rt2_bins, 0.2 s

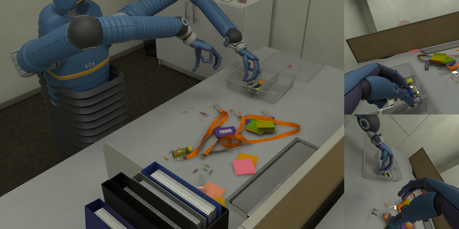R 559 331 213, 10 0 -100, 66 75 7, 80, tips 15 -6 142, 24 89 142, 6 89 142, -9 31 70. L 626 583 74, 30 -47 -83, -95 -26 -19, 17, tips 15 -27 144, 24 -61 143, 6 -57 142, -9 -35 58. Camera 1583 -857 1032, -60 57 -56, 71 70 -5

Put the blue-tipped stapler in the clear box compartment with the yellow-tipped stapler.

0 128 128 128 128 128 128 79 128 128 128 128 128 128 128 128 128 128 128 128 128 128 128 128 128 128 215 127 132 128 129 124 129 128 126 128 128 128 128
